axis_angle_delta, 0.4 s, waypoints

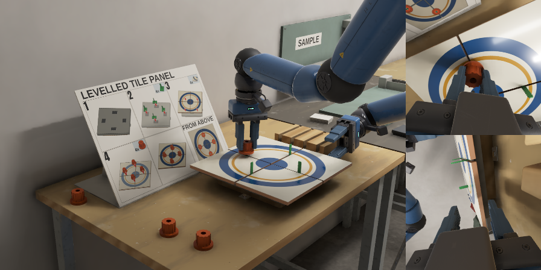R 403 -103 70, -1 98 -18, 0 -18 -98, 52. L 564 68 90, 0 0 -100, -56 -83 0, 28. Base. Camera -206 1079 579, 64 -69 -34, -74 -68 0

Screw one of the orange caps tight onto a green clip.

right rotation: -0.20 -0.98 -0.09 0.1
left position: 0.0 0.0 -0.1; rotation: 0.00 0.00 -1.00 54.7; gripper: 0.0
base: 0.0 0.0 0.0
